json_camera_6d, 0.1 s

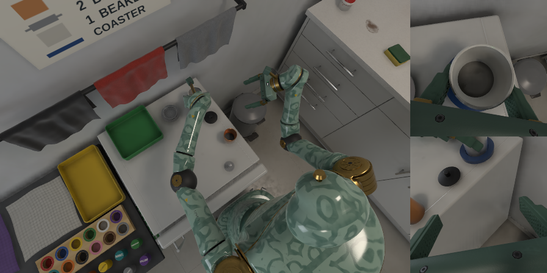R 186 -186 952, -76 20 61, 1 -95 31, 110. L -44 -183 1002, -10 -29 95, 98 -17 6, 65. Base. Camera 1795, 0 -31 -95
{"right": {"position": [0.186, -0.186, 0.952], "rotation": [-0.645, -0.245, -0.723, 0.008, -0.949, 0.315], "gripper": 0.110}, "left": {"position": [-0.044, -0.183, 1.002], "rotation": [-0.144, -0.942, -0.302, 0.984, -0.168, 0.056], "gripper": 0.065}, "base": [0.000, 0.000, 0.000]}

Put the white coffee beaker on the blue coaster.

{"right": {"position": [0.186, -0.186, 0.952], "rotation": [-0.645, -0.245, -0.723, 0.008, -0.949, 0.315], "gripper": 0.110}, "left": {"position": [-0.044, -0.183, 1.004], "rotation": [-0.144, -0.943, -0.301, 0.984, -0.168, 0.057], "gripper": 0.088}, "base": [0.000, 0.000, 0.000]}
